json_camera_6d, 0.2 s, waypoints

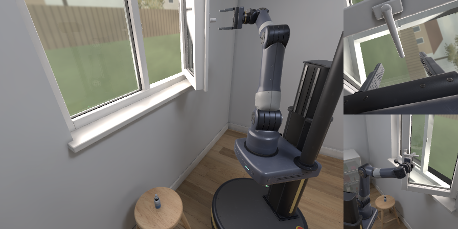R 293 -563 1007, -99 2 15, -8 -89 -46, 80. Camera 1395, -8 -89 -45
{"arm": {"position": [0.293, -0.563, 1.007], "rotation": [-0.121, 0.464, -0.878, -0.083, -0.886, -0.457], "gripper": 0.080}}

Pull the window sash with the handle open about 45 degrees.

{"arm": {"position": [0.318, -0.565, 1.008], "rotation": [-0.179, 0.464, -0.868, -0.082, -0.886, -0.456], "gripper": 0.080}}
